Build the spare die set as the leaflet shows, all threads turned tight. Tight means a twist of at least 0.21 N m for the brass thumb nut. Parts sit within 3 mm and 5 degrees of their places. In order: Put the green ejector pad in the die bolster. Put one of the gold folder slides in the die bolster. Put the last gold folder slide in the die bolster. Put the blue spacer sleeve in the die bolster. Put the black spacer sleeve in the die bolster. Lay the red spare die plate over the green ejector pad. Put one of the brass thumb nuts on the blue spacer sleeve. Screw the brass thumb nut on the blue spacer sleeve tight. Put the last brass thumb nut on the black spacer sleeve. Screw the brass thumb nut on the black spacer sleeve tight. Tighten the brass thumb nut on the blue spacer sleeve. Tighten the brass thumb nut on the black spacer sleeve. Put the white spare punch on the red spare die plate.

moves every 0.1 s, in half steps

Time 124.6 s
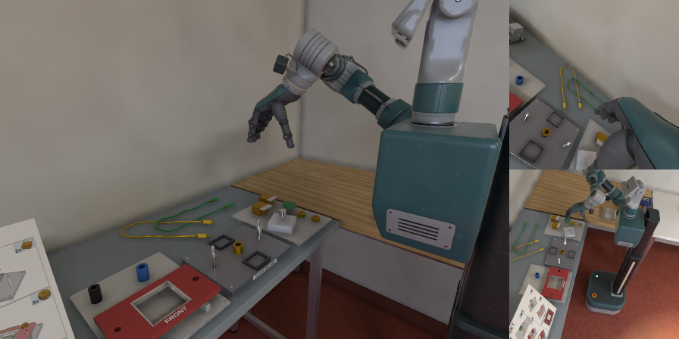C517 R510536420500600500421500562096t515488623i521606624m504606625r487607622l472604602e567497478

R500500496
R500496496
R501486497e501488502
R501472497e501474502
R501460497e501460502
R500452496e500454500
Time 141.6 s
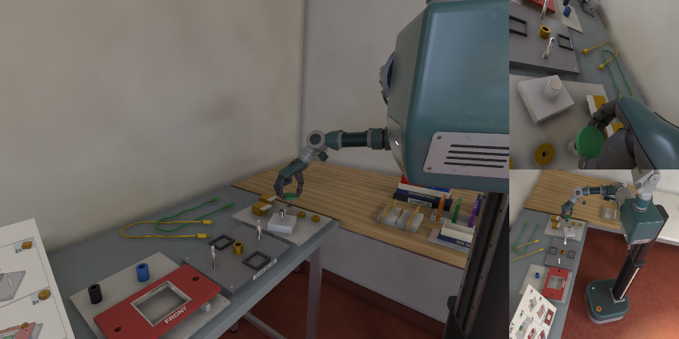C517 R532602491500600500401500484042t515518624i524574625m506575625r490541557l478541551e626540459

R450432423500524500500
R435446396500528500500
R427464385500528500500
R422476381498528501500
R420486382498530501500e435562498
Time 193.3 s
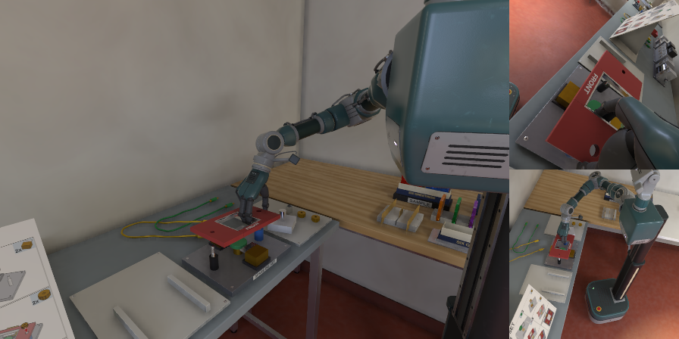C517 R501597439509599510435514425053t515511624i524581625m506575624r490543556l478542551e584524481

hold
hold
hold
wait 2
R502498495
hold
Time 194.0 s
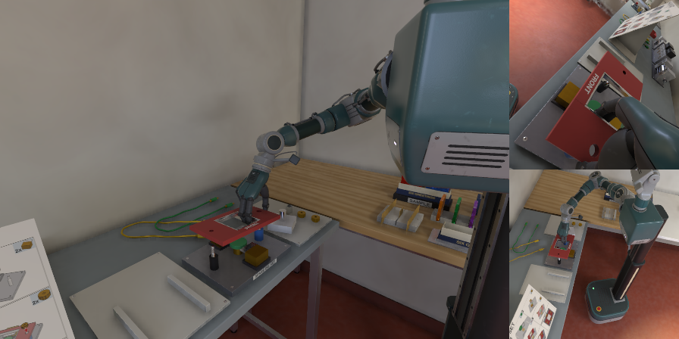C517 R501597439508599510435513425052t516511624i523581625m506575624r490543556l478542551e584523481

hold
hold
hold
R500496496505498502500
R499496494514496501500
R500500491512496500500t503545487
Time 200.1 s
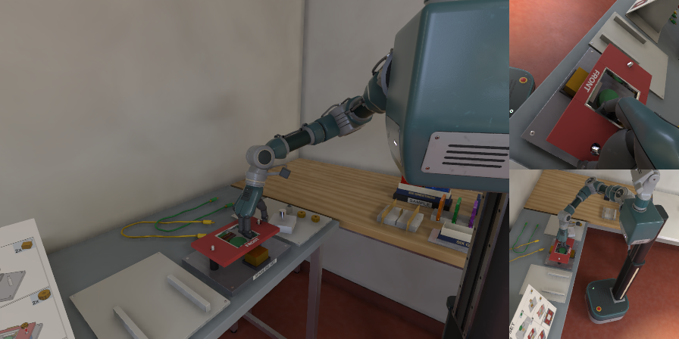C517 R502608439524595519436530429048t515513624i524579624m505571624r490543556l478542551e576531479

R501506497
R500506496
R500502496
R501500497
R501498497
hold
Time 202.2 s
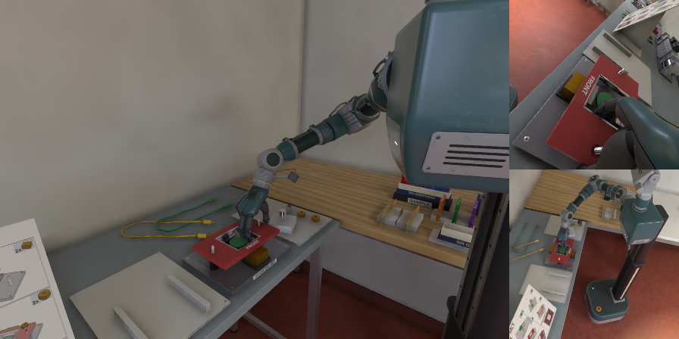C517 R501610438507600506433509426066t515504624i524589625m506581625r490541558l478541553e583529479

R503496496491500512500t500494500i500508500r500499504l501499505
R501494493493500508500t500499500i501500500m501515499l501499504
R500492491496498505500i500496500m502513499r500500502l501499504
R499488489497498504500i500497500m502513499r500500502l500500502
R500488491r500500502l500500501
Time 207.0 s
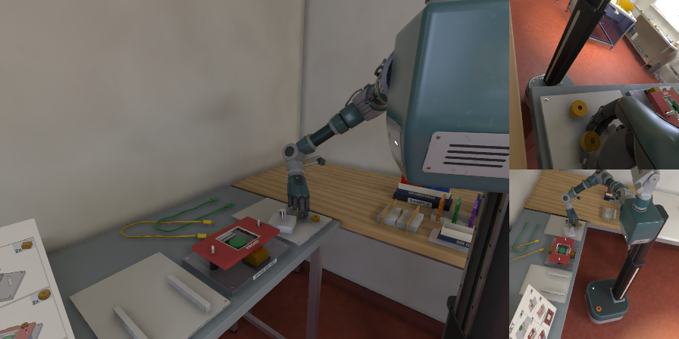C517 R542616481500600501505501400028t515524624i524566626m507568625r490540566l478539559e595518481

Rt500504500i500494500m500496500
Rt500501500i500499499m500496500
Rt500499500i500500499m500496500
Rt500502500i500498500m500501500
Rt501510498i499494499m500498499r500500499
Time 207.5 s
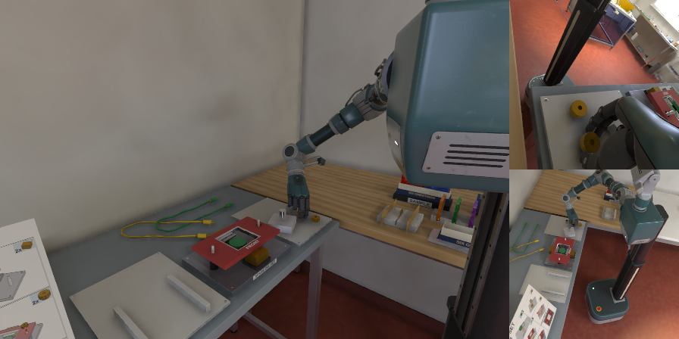C517 R542616481500600501505501400025t515524625i524564626m507565625r490540566l478539559e595518481

Rt501516496i499491498m499495498r500500497l501500497
Rt501515496
Ri499491498m500494498r500500497
Rr500500497l501500498
Rt502514497m500494498r500500497l500500498
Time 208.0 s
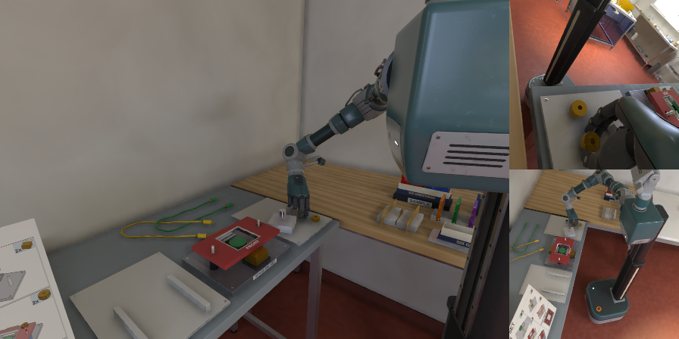C517 R542616481500600501505501400022t515526624i525563626m506564625r490540561l479539556e595518481

Rt502515496i498491497r500500497l500500498
R497484495500494500500t502516496m499493498r500500497l500500498
R491456489500486500500l500501498
R472430470500474500500t502517496i498491497r500501498l500501498
R448420444500462500500i498490497m500493497
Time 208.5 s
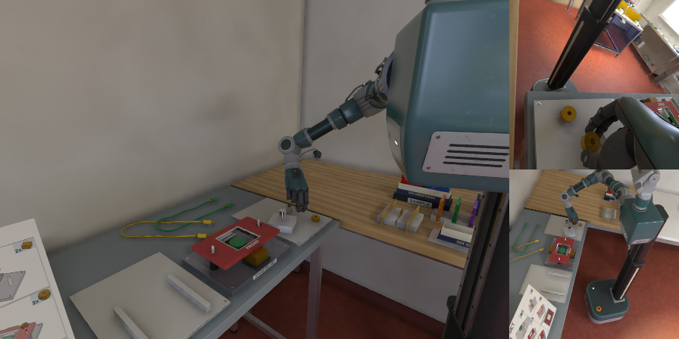C517 R538607478500600500517500401022t515526624i524563626m506563625r491541558l479540552e596515482

R428424424500454500500t502519495r499501499l500501499e463516503
R418434415500452500500t502520494i498489496m500492496r499501499l500501499e441532501
R414446411499452498500
R411456406499450498500r500501499l500501499
R410466404500450500500r500502499
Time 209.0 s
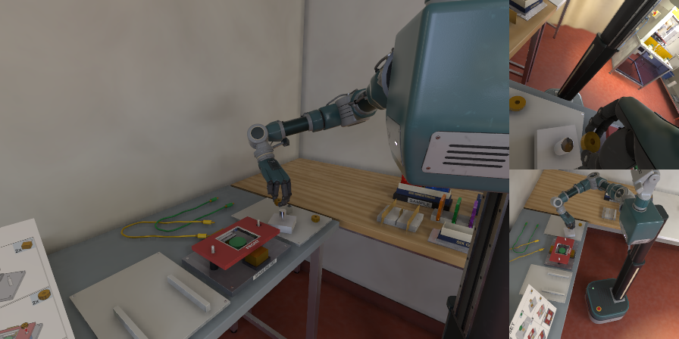C517 R517593457500600500557500418022t515526624i524562625m506563625r490542556l478542551e580524481

R410478404500452500500
R424498417500458500500
R446520441500468500500
R475528468500482500500
R493520488500492500500
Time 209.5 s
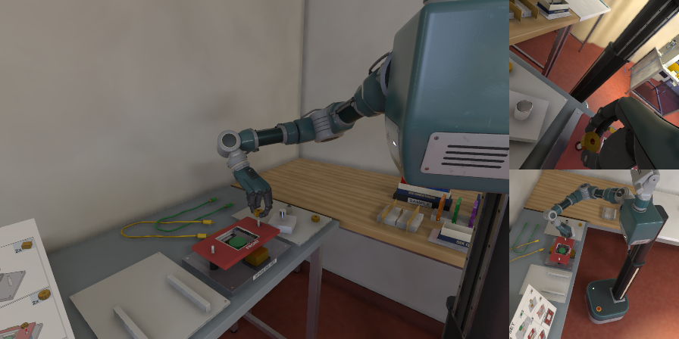C517 R503594442500600501577500436022t515526624i524562625m506563625r490543556l478542551e558535474

R501508497
hold
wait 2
R503502496
R503506496
R504508495
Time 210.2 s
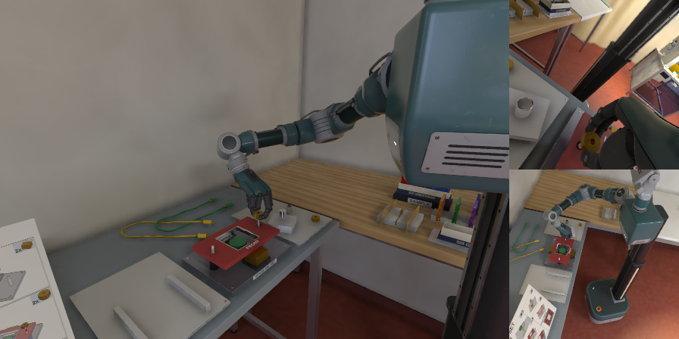C517 R503596442500600500578500437022t515526624i524562625m506563625r490543556l478542551e558536473

R503508496
R503510496
R501510497
R501508497
R501508497
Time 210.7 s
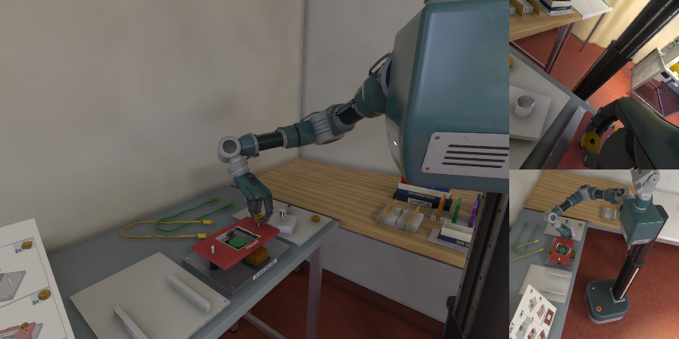C517 R503599441500600500578500437022t515526624i524562625m506563625r490543556l478542551e558537472

R501508497
R501510497
R501508497
R503508496
R503506496i498488496m500493498
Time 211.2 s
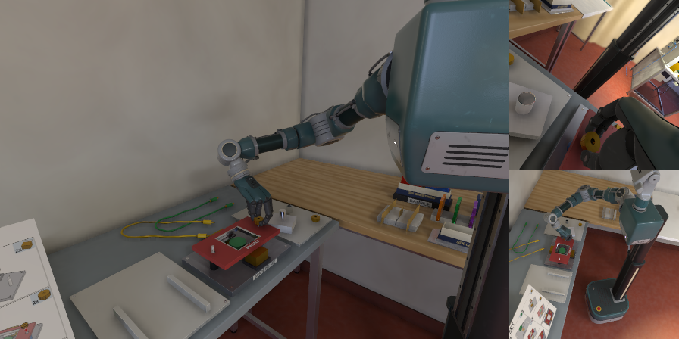C517 R503601441500600500577500437022t515526624i524562625m506563624r490543556l478542551e558538472

R501498497
R501498497
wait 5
Rt501509498i499494499m500497499
R503502496t500499500i500501500m500501500
hold
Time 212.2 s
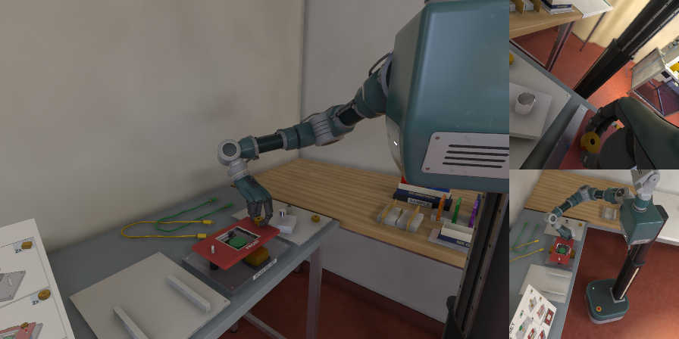C517 R503601441500600500577500437025t515525624i524563626m506564625r490543556l478542551e558538472

R501500497t500499500i500502500m500502500
R501498497t500499500i500502500m500502500
R503496501t500497500i500503500m500503500
R516496521t500492500i500510500m500509500r500500503l500499501
R525496541t500488500i500515500m500514500r500500504l501498505
R509496545t500492500i499512500r500497507l500498504
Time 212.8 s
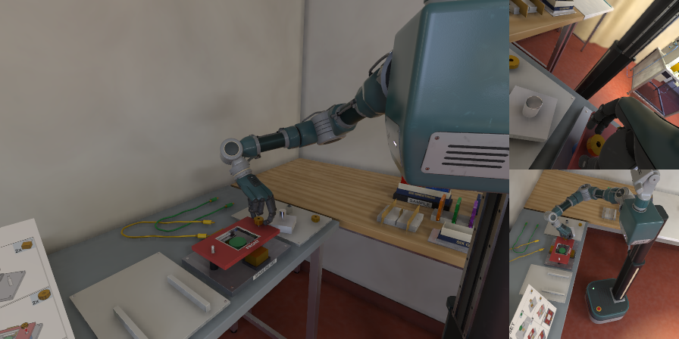C517 R505601445500600500578500437043t515516625i524574626m506574625r490543558l478541552e560537474

R477498529r500498505l501498506
R442498478r500499502
R431500429r500500502l501500504
R461498419t500501500r500500502l500500502
R506498449i499495500m499494500r500500502
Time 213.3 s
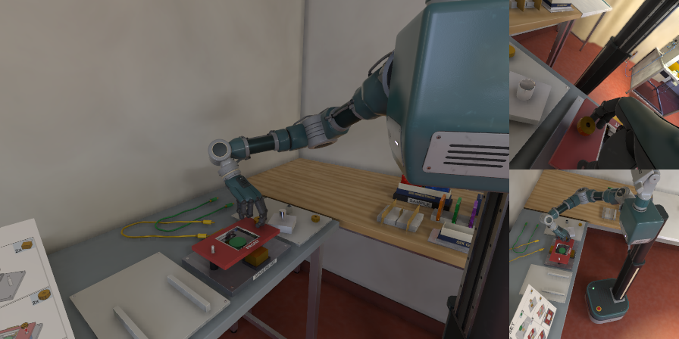C517 R495600440500600500578500437055t514513624i524583626m506582625r490541564l479539559e551540468

R556500514i500497500m500499500
R574500567r500499501
R542498575
R488498541
R439498477
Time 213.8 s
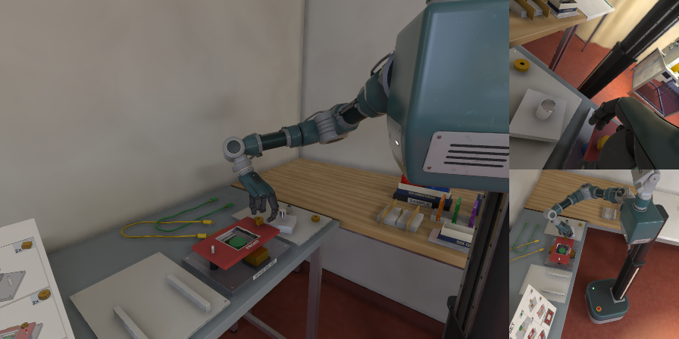C517 R504600450499600500577501437052t514513624i524580626m506580625r490540566l478539560e560537473

R427500426e428518465
R460498419
R507498450m499494500
R556500514m500499500
R573500565
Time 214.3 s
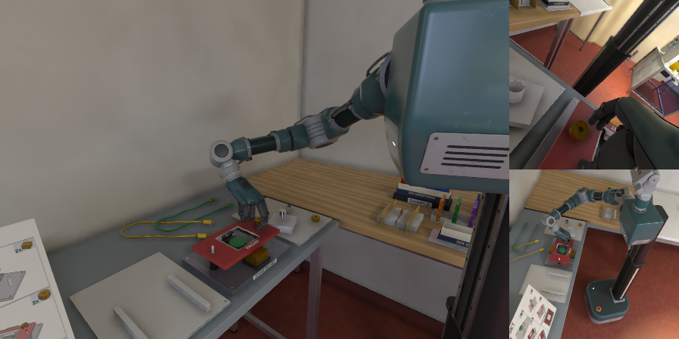C517 R499601439500600501578500437052t514514624i524580626m506580625r490540566l478539560e555539470

R541498573
R490500540
R441500476
R428500428
R460498419
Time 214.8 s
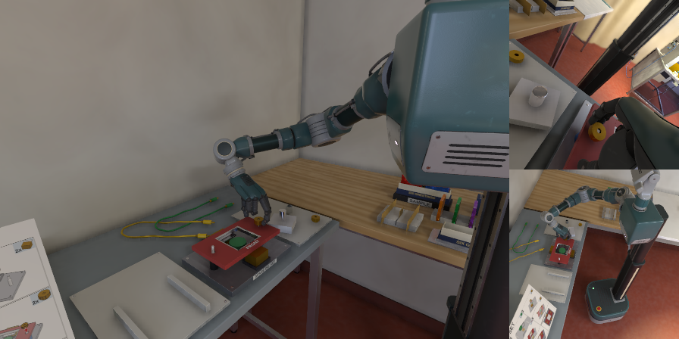C517 R498601444501600500578500437057t514514624i526586626m507585626r490540566l478539560e553539470

R507496450m499494499
R556500514m500499500
R573500565
R541498573
R488498541
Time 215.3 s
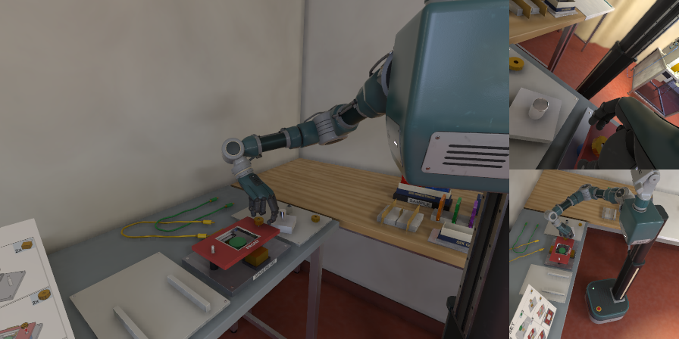C517 R505601446500600501577501437052t514514624i524580626m506580625r490540566l478539560e561537473

R441500476e444508478
R428500428
R460498419
R506498449m499494499
R556500514m500498500
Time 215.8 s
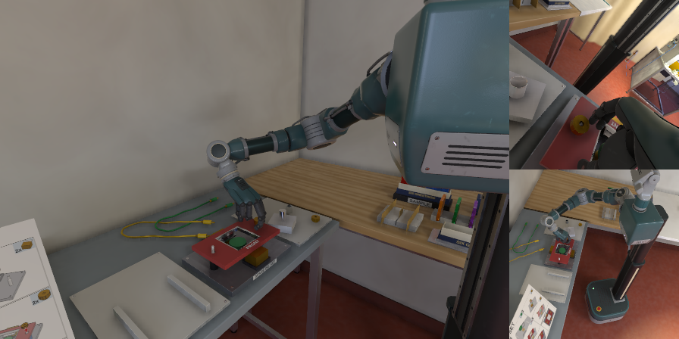C517 R496601438500600501578500437052t514514624i524581626m506581625r490540566l478539560e552540469

R574498567
R541498573m500501500
R488500541
R441500476
R428500428
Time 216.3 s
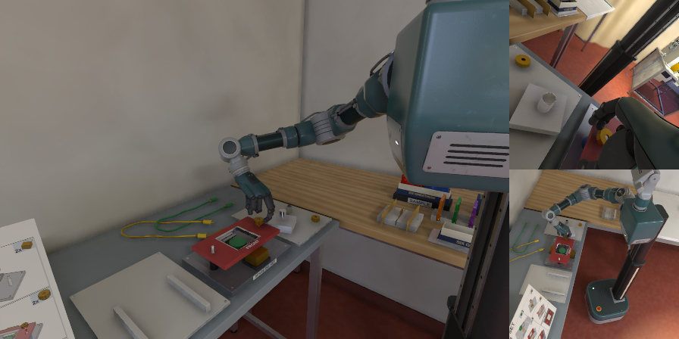C517 R501601449500600500577500437054t514514624i524580626m508584625r490540566l478539560e557538472

R460498417m498496500
R506496449m499494500
R556500514m500498500
R574500567e571470541
R542498575m500501500
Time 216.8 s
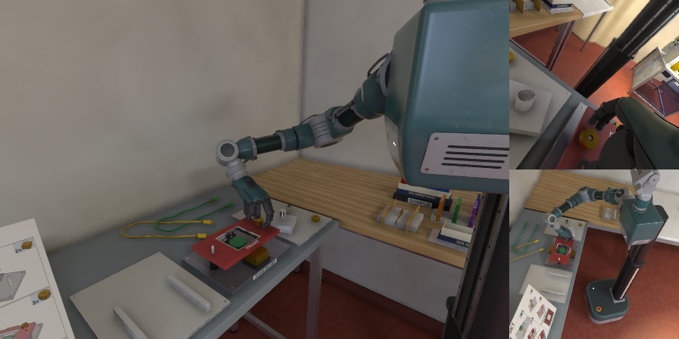C517 R504601444500600501578501437052t514514624i524580626m506580625r490540566l478539560e559538472

R489498543
R441500476
R427500426
R460498417
R506498449m499494499
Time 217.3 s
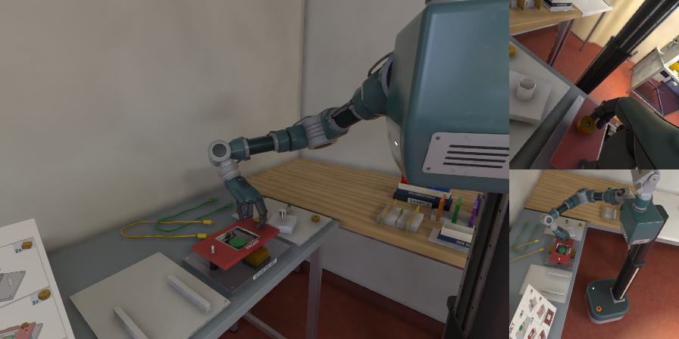C517 R495601440500600500578500437054t514514624i525583626m506582626r490540566l478539560e551540468

R556500514m500498500
R574498567
R541498573
R488500541
R439500477
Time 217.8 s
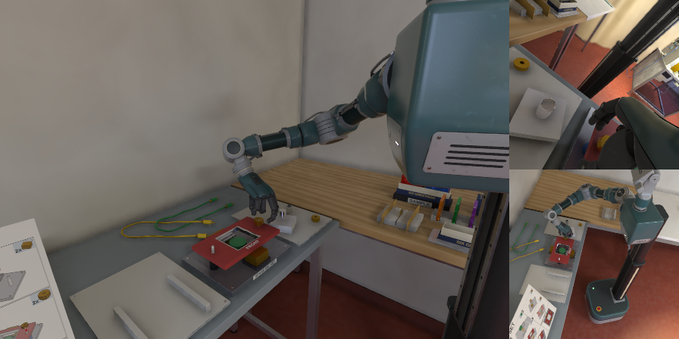C517 R504601450499600500577501437052t514514624i524580626m506580626r490540566l478539560e560537473

R428500428m500501500
R461498419m498497499
R507496450m499494499e504502500
R556500514m500498500e552482528
R573500565
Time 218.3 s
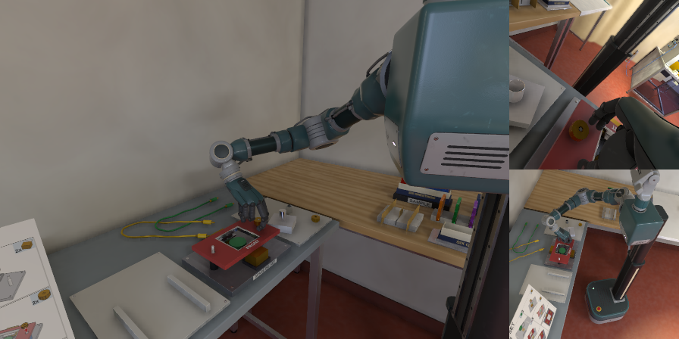C517 R499601439500600501578501437052t514514624i524580626m506580625r490540566l478539560e555540470

R541500573
R488498541m500501500
R441498476
R428500428
R461498419
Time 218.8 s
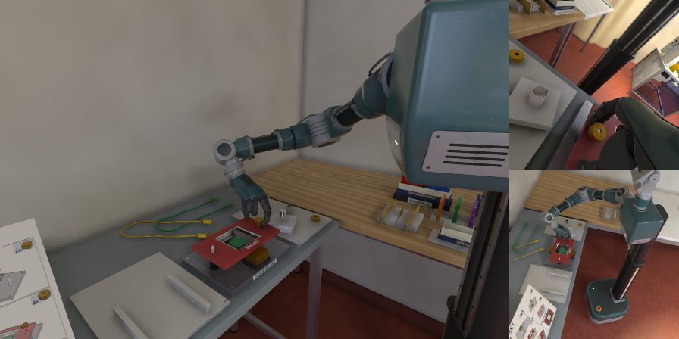C517 R498601444501600500578500437057t514514624i526585626m507585626r490540566l478539560e553539469

R507498450m499494499
R556500514m500498500
R573500565
R541498573
R488498541m500501500
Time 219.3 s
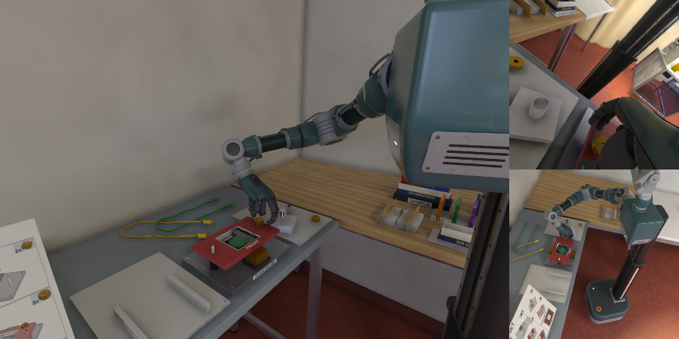C517 R506601448499600500577501437052t514514624i524580626m507580625r490540566l478539560e561537473

R442500478
R428500428
R461498419m498496500
R504496445m499494499e502504499
R542500493m500498500e534490520
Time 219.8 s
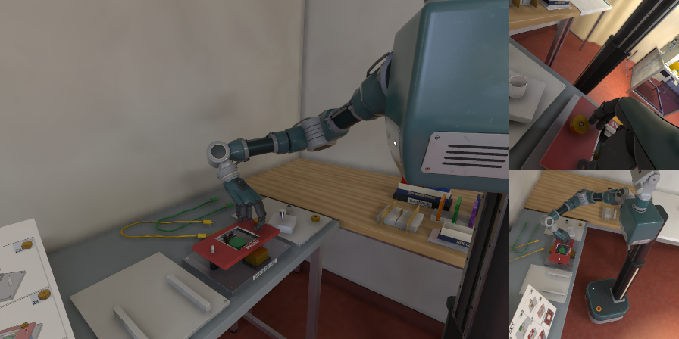C517 R496601437500600501578500437052t514514624i524581626m506580625r490540566l478539560e552541468

R548500524
R532498525m500501500
hold
hold
hold
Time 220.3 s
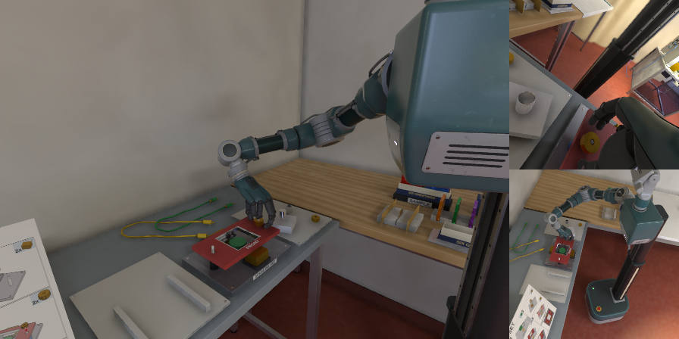C517 R503601441500600500578500437052t514514624i524580626m506581625r490540566l478539560e558539472

hold
R518500520
R526500538
R507500546
R474498528
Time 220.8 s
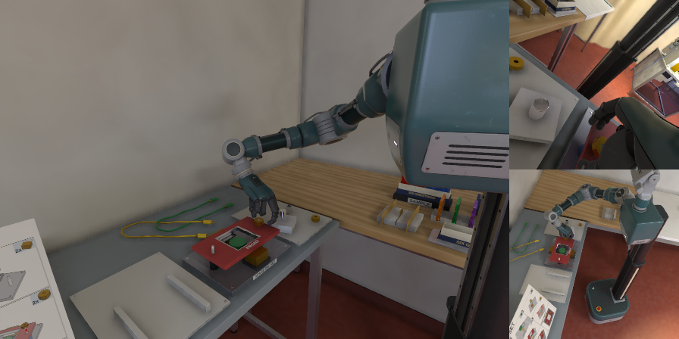C517 R505602448500600500577500437052t514514624i524580626m506581625r490540566l478539560e561537473

R442498478
R431500431
R460498419m498494500
R505498447
R556500514m500499500
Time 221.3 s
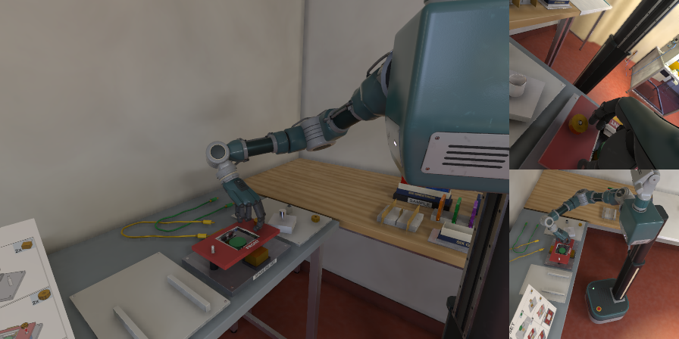C517 R496601437500600501578500437052t514514624i524581626m506580625r490540566l478539560e551541468

R574500567
R542498575
R488498541
R441500476
R428500428
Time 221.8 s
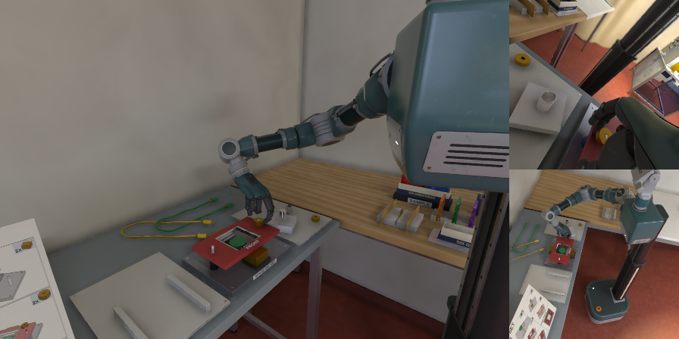C517 R501602448500600500577500437054t514514624i524580626m508585626r490540566l478539560e556539471

R460498417
R506496449m499495499e504502500
R556500514e553484530
R574500567
R541500573
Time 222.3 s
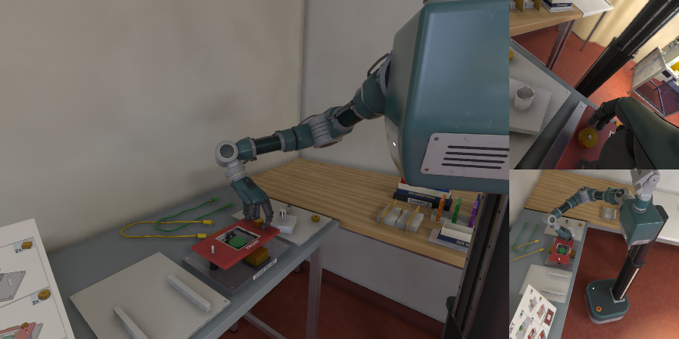C517 R503602443500600501578501437052t514514624i524580626m506580625r490540566l478539560e559539472

R488498541m500501501
R440498479
R428498428
R460498417m498495499
R506498449m499494499
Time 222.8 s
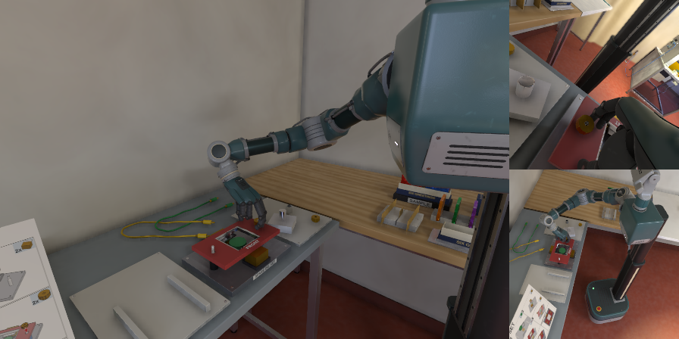C517 R495601439500600500578500437054t514514624i525583626m506582626r490540566l478539560e550541468

R557500516m500498500
R574498567
R541498573m500501500
R488500541
R441500476
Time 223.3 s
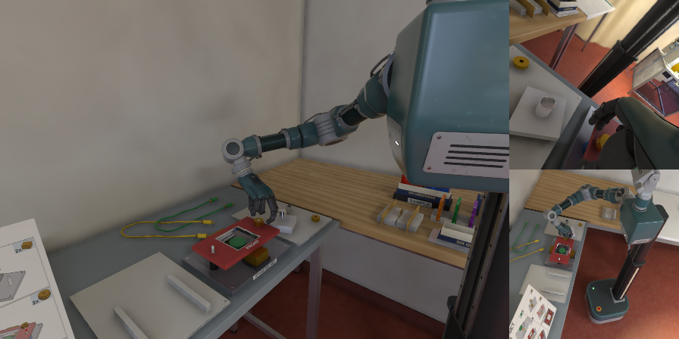C517 R505602449499600500577501437052t515514624i524580626m506580625r490540566l478539560e559538472

R428500428e429516464
R460498419m498494499
R502496446
R544500492m500499500
R550500525
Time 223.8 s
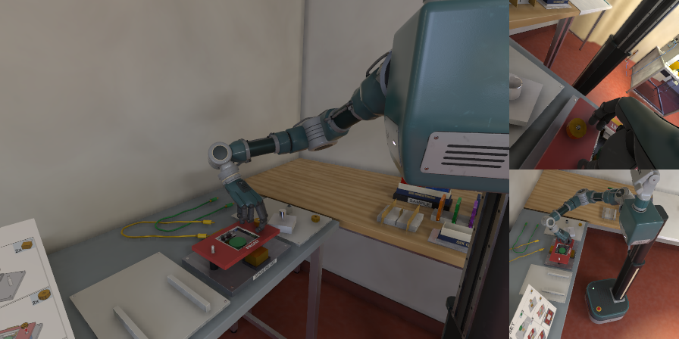C517 R498602437500600501578500437052t514514624i524580626m506580625r490540566l478539560e553541469

R532500525
R511500508
hold
hold
hold
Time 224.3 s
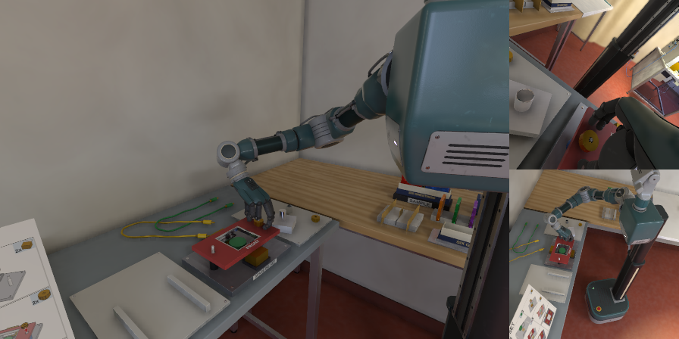C517 R502602441500600500578500437052t515514624i524580626m506580625r490540566l478539560e557540471

R515478506500498500500i500499500m500499500
R532460516500496500500
R564464537500494500500
R595482555500490500500
R610496567500488500500
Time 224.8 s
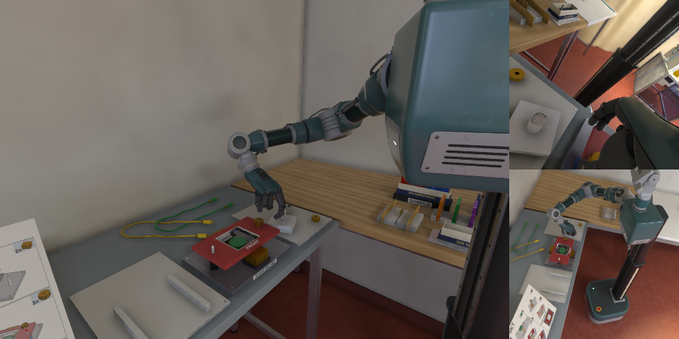C517 R513596448500600500580501440051t514514624i524579626m506579625r490540566l478539560e568534476

R613502567500486500500
R610508567500486500500
R610512567500488500500
R609516565500488500500
R606522562501488497500
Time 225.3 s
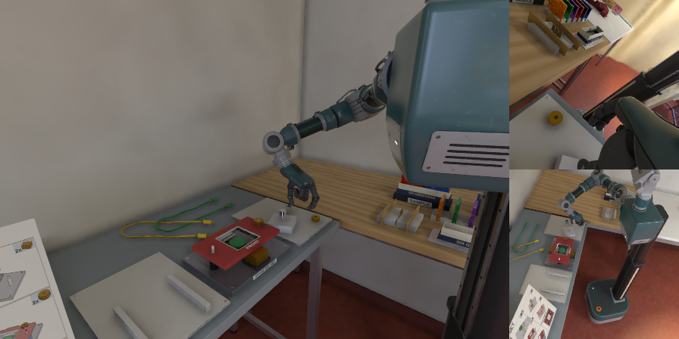C517 R541599465499600500586501449051t515514624i524579626m506579625r490540566l478539560e591518482

R582530548501490497500
R554532532500492500500
R526522513500496500500
hold
R501500497
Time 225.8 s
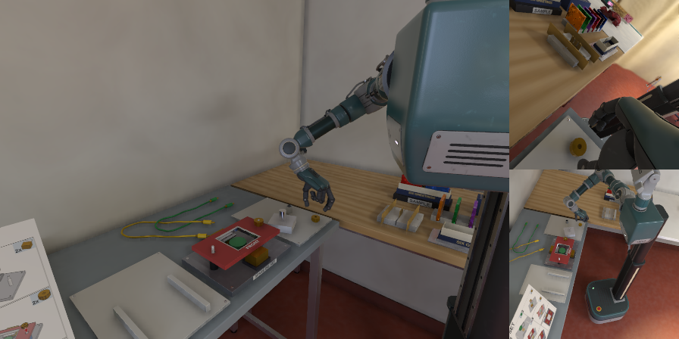C517 R553605473500600500589500454051t515514624i524579626m506579625r490540566l478539560e596513482

hold
hold
R500518496t500505500i500494500m500495500
R499536494
R499546494t500505500i500494500m500495500
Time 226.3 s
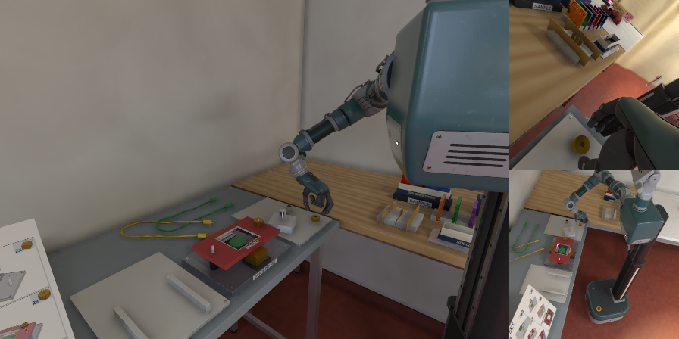C517 R553609473500600500589500454042t515518624i524574626m506575625r490540566l478539560e595515482

R501542497t500504500i500493500m500495500
R503534496t500504500i500493500m500495500
R503524496t500504500i500493500m500495500
R501512497t500505500i500493500m500495500
Rt500505500i500493500m500495500
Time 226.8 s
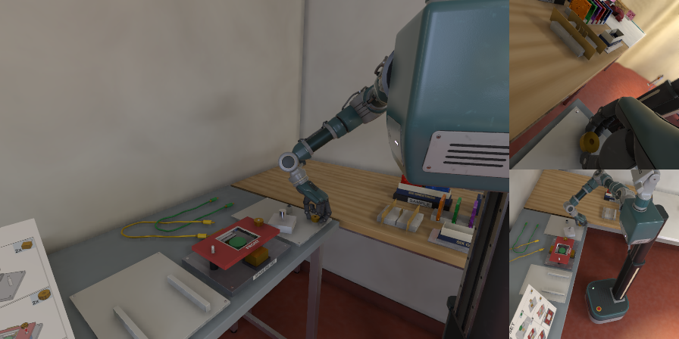C517 R553616473500600500589500454027t515524625i524564626m506567625r490540566l478539560e593520481

Rt500505500m500495500
Rt501500500i499498499m500495500
Ri499499499m500495500
Rt501506499i499494499m500499500
Rt501516497i499491498m500497498r500501498l500501498
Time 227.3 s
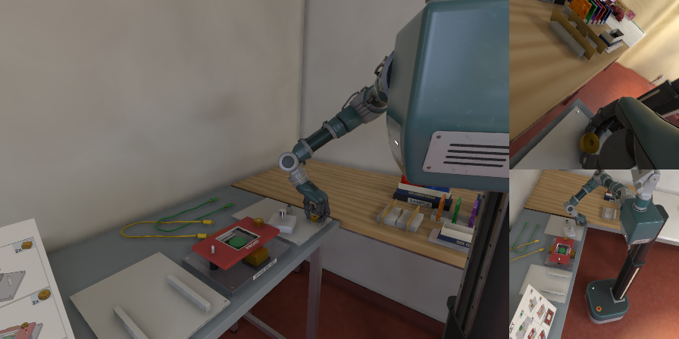C517 R553616473500600500589500454024t515524625i524562626m506563626r490540566l478539560e593520481

Rt501519495i499490497m500496497r500500497l501500497
Ri498490497m500495497r500500497l501501497
Rt502518496i498489497m500493498r500500497l501501497
Rt502517496r500500497
Rr500500497l500500498
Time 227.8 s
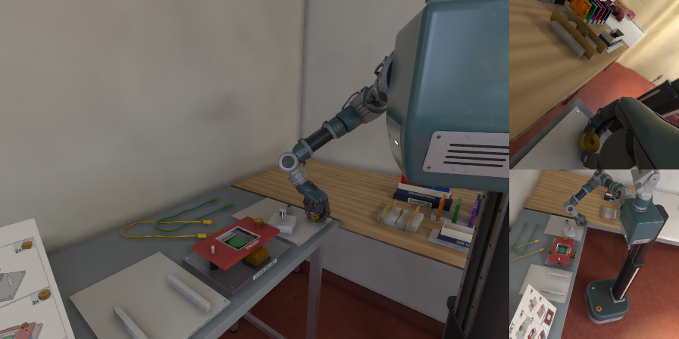C517 R553616473500600500589500454022t514526625i525562626m506563625r490540561l479540555e593520481

hold
R496484493m500493497r500501497l500500498
R484460484500502500500
R459440463500504500500t502517496r500501498l500501498
R429436439500506500500
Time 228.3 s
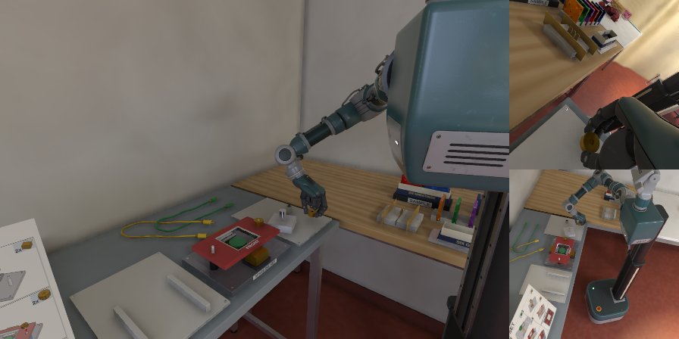C517 R548608468500600500588500453022t514525625i525562626m507563625r490541557l478541552e593519482

R410442420500508500500t502519495i497489496r500501499e451532498
R399452414500508500500t503521494i497488496m499492496l500501499e434544493
R396460412500508500500t503523493i497487495m499491496r499501499e424552487
R395466410500508500500r499501499e416556481
R397468411500508500500
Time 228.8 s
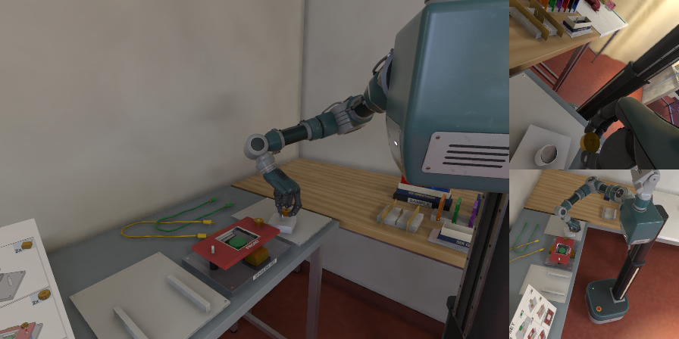C517 R522597447500600500585500447021t514526625i524562626m506562625r490542556l478542551e576530479

R397472411500508500500
R397476409499508503500e394526465
R394478408499508503500e389514461
R395480410501508502500e387502458
R397484409500508500500e387500449
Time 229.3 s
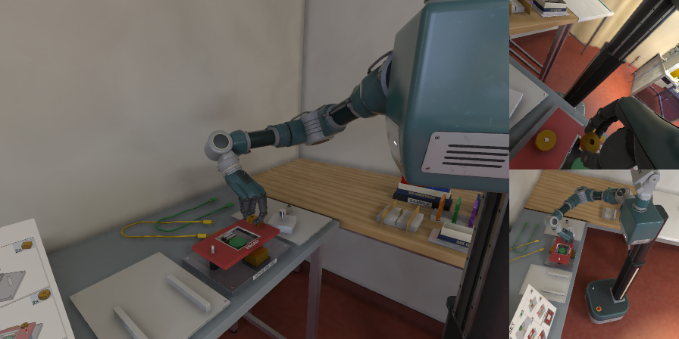C517 R498592427500600500581500442021t514526625i524562626m506562625r490543556l478542551e549537469

R395490410500508500500e392502437
R395496410499506503500e396506425
R411510422499506503500
R437524444
R469528469501504502500
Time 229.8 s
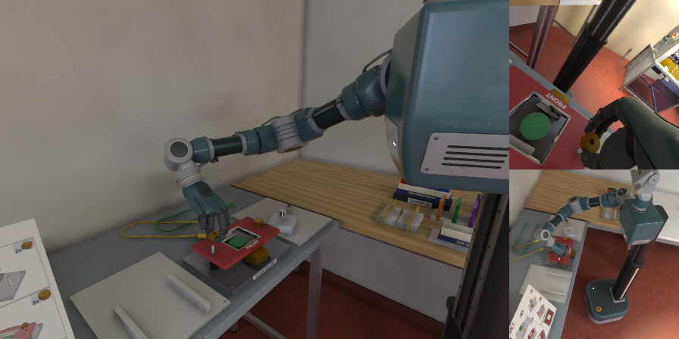C517 R475593407500600500578500437021t514526625i524562626m506562625r490543556l478542551e526538452

R489520488
hold
hold
hold
R503500496
R503504498
